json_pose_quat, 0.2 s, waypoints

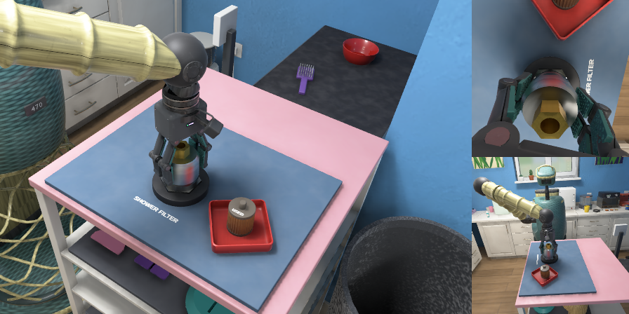R 639 -11 933, 0 1 -100, -30 -95 -1, 69. Camera 1024 -531 1531, -34 67 -66, 85 52 8
{"arm": {"position": [0.639, -0.011, 0.933], "rotation": [0.004, -0.988, 0.152, 0.001], "gripper": 0.069}}

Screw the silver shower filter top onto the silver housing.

{"arm": {"position": [0.638, -0.011, 0.933], "rotation": [0.000, -0.926, 0.378, 0.000], "gripper": 0.060}}
